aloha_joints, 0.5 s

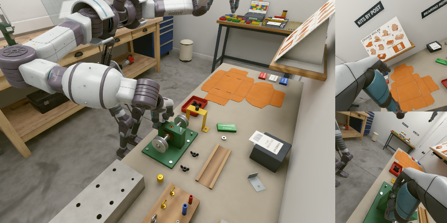R joints 96 80 -81 97 122 -69 -73, 604 -463 103, 1 0 -100, 16 99 1, 17, tips 24 33 133, 25 85 135, 9 55 92. L joints 110 43 -48 115 68 -111 57, 659 164 462, 0 0 -100, -100 0 0, 119, tips 22 14 152, 30 -130 154, 6 -130 154. Torso joints 480. Base. Camera 875 -1007 656, -32 71 -63, 91 42 0
[1.919, 0.744, -0.837, 2.000, 1.186, -1.946, 0.996, 1.00, 0.022, 0.014, 0.152, 0.030, -0.130, 0.154, 0.006, -0.130, 0.154, 1.682, 1.396, -1.407, 1.696, 2.126, -1.197, -1.273, 0.14, 0.024, 0.033, 0.133, 0.025, 0.085, 0.135, 0.009, 0.055, 0.092, 0.480, 0.000, 0.000, 0.000]

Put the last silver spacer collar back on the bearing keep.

[1.919, 0.744, -0.837, 1.999, 1.185, -1.946, 0.996, 1.00, 0.022, 0.014, 0.152, 0.030, -0.130, 0.154, 0.006, -0.130, 0.154, 1.715, 1.399, -1.365, 1.705, 2.123, -1.248, -1.215, 0.13, 0.024, 0.033, 0.133, 0.025, 0.082, 0.135, 0.009, 0.055, 0.092, 0.480, 0.000, 0.000, 0.000]
